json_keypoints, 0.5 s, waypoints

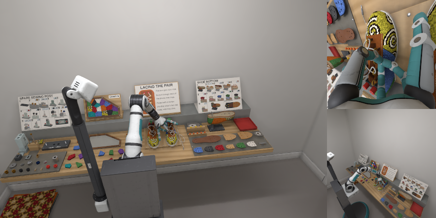R 594 -253 93, -14 -52 -84, 90 29 -33, 0, tips 0 -7 131, 99 -32 141, 5 5 131, -6 7 133, -96 -32 141. Base. Camera -838 -131 1203, 85 -6 -53, -10 -99 -5
{"arm": {"points": [611.1, -190.2, 193.8, 584.9, -255.6, 96.1, 602.8, -249.8, 89.5], "thumb": [0.0, -7.1, 131.5], "index": [98.6, -32.3, 140.5], "middle": [5.2, 5.2, 131.5], "ring": [-6.1, 7.4, 132.9], "little": [-96.4, -31.6, 141.3]}, "base": [0.0, 0.0, 0.000]}

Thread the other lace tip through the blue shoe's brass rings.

{"arm": {"points": [600.3, -172.8, 198.2, 582.9, -240.4, 100.1, 600.0, -232.3, 93.5], "thumb": [0.0, -3.4, 129.1], "index": [93.9, -30.4, 143.2], "middle": [2.1, 2.8, 128.6], "ring": [-2.0, 3.1, 129.4], "little": [-89.8, -29.6, 144.8]}, "base": [0.0, -0.7, 0.000]}
